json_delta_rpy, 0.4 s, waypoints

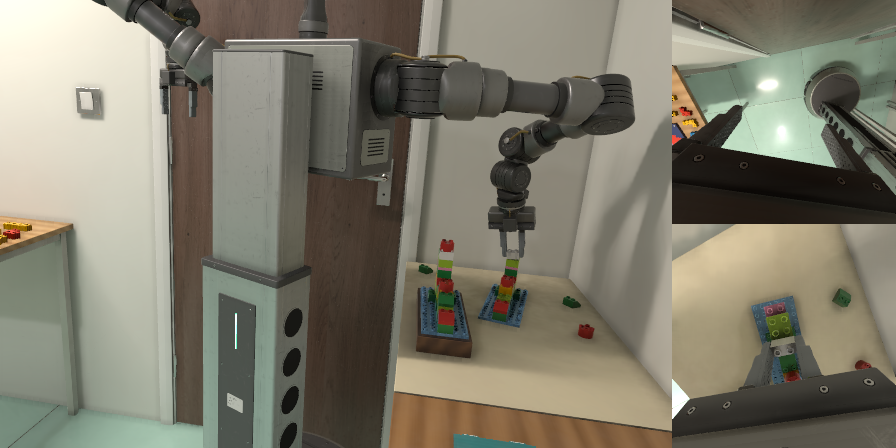R 436 -398 131, 23 -11 -97, 13 -98 14, 30. L 140 545 426, 0 0 -100, 0 -100 0, 110. Base. Camera -896 -687 496, 82 52 -24, 55 -84 6

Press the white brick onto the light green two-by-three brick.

{"right": {"position": {"x": 5.9, "y": -4.1, "z": -1.0}, "rotation": {"roll": 4.7, "pitch": 9.7, "yaw": 0.4}, "grip": 0.00}, "left": {"position": {"x": 0.3, "y": -0.1, "z": 0.0}}, "base": {"forward": 0.1, "left": 0.0, "turn_left": 0.0}}
